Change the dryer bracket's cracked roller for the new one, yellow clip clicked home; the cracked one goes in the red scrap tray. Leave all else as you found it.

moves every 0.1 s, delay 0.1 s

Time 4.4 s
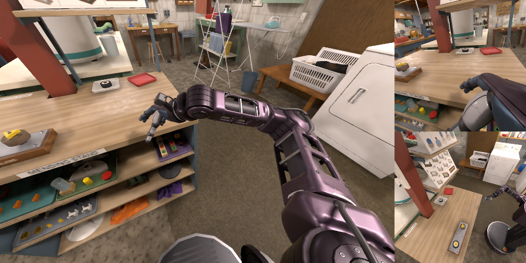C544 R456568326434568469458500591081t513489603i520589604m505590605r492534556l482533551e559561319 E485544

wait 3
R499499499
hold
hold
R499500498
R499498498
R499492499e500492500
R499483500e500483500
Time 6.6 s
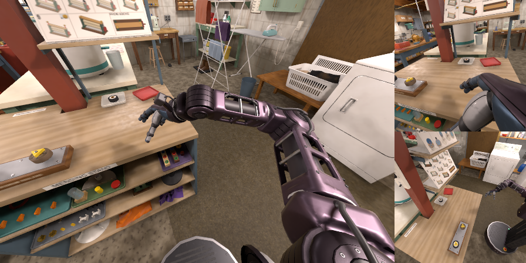C544 R456567326433568469458500591081t513489603i520589604m505590605r492534556l482533551e559560320 E485544

hold
hold
B502501503
B509504512
B520508526
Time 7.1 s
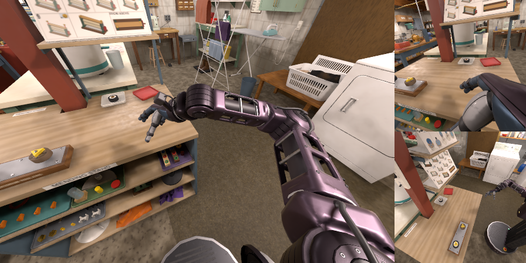C544 R455567326433568469458500591081t513489603i520589604m505590605r492534556l482533551e558560320 E485544

B530512539
B539516551
B546519561
B552522568
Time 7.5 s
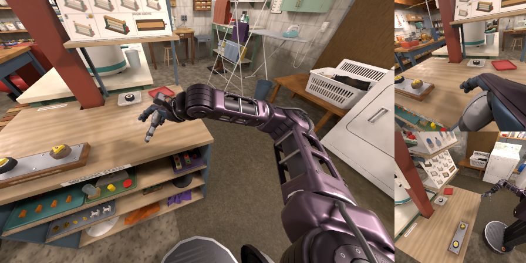C544 R455567326433568469458500591081t513489603i520589604m505590605r492534556l482533551e558560320 E485544

B555524573
B557525575
B557525576
B554524572
